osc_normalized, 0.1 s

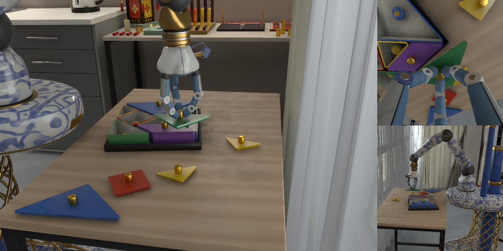R 510 2 108, 1 0 -100, 48 -88 1, 9, tips 0 -12 146, 10 6 146, -12 7 146. Base. Camera 698 -759 409, -20 90 -40, 98 20 -3

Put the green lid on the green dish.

[-0.110, 0.024, -0.002, 0.007, 0.005, -0.109, 1.00, 0.000, 0.000, 0.000, 0.000, 0.000, 0.000, 0.000, 0.000, 0.000, 0.000, 0.000, 0.000]
